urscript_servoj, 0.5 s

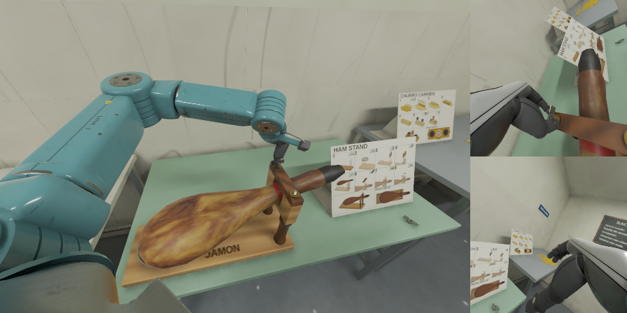R joints 39 19 18 123 18 -85 18, 566 -379 385, 63 11 -77, 74 -37 55, 90, tips 15 -6 124, 21 99 125, 4 99 125. L joints 112 39 -101 108 65 -73 75, 547 153 295, 0 0 -100, -100 -2 0, 2, tips 17 -35 123, 16 -60 125, 6 -44 66. Torso joints 310. Base. Head 33 37. Camera 140 48 619, 66 44 -60, 55 -83 0
servoj([0.6828, 0.3261, 0.3066, 2.1479, 0.3109, -1.4799, 0.3227]) # right
rq_move(16) # right
set_thumb([0.015, -0.006, 0.124]) # right
set_index([0.021, 0.099, 0.125]) # right
set_middle([0.004, 0.099, 0.125]) # right
servoj([1.9586, 0.6880, -1.7630, 1.8859, 1.1360, -1.2816, 1.3139]) # left
rq_move(249) # left
set_thumb([0.017, -0.035, 0.123]) # left
set_index([0.016, -0.060, 0.125]) # left
set_middle([0.006, -0.044, 0.066]) # left
set_torso([0.310])
set_base([0.000, 0.000, 0.0000])
set_head([0.5846, 0.6497])

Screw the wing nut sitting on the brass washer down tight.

servoj([0.6696, 0.3231, 0.3105, 2.1443, 0.3117, -1.4667, 0.3189]) # right
set_index([0.022, 0.099, 0.125]) # right
servoj([1.8804, 0.8095, -1.6962, 1.7620, 1.5071, -0.9402, 0.3255]) # left
rq_move(255) # left
set_thumb([0.015, -0.041, 0.122]) # left
set_index([0.017, -0.052, 0.122]) # left
set_middle([0.006, -0.045, 0.063]) # left
set_torso([0.313])
set_base([0.000, 0.000, 0.0001])
